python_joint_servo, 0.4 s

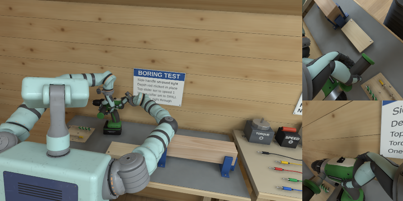R joints 96 44 -71 65 -71 36 -152, 694 9 217, -14 82 -55, 99 17 0, 53, tips 14 7 104, 19 73 105, 4 73 106. L joints 129 31 -105 58 -87 103 113, 577 62 222, -7 62 -78, -12 77 63, 27, tips 13 -18 105, 18 -58 105, 3 -58 104. Torso joints 169. Base. Camera -345 -344 776, 89 12 -43, 16 -99 5
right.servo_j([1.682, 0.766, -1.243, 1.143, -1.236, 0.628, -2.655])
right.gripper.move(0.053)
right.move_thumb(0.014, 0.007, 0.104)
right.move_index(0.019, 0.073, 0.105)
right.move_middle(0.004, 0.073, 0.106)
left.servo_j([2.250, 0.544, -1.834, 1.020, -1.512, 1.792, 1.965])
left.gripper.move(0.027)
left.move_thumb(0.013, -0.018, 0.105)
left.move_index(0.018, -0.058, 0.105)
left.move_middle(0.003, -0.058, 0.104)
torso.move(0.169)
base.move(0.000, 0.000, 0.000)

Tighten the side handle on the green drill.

right.servo_j([1.681, 0.763, -1.241, 1.136, -1.235, 0.631, -2.663])
right.gripper.move(0.038)
right.move_thumb(0.014, 0.044, 0.095)
right.move_index(0.018, 0.050, 0.102)
right.move_middle(0.004, 0.061, 0.104)
left.servo_j([2.221, 0.629, -1.769, 1.105, -1.482, 1.698, 2.027])
left.gripper.move(0.036)
left.move_thumb(0.013, -0.012, 0.105)
left.move_index(0.018, -0.065, 0.105)
left.move_middle(0.003, -0.065, 0.104)
